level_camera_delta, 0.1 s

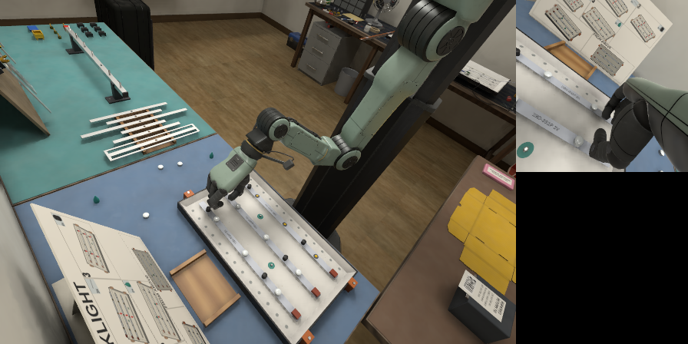R 52 624 470, -3 100 -1, -74 -3 -67, 12, tips 22 34 129, 23 78 131, 8 52 89, -13 49 79. Base. Camera 1469, 17 70 69, 97 -23 0

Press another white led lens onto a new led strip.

R450495490500500500499t500500500i500500500m500500500r500500500 B500500500
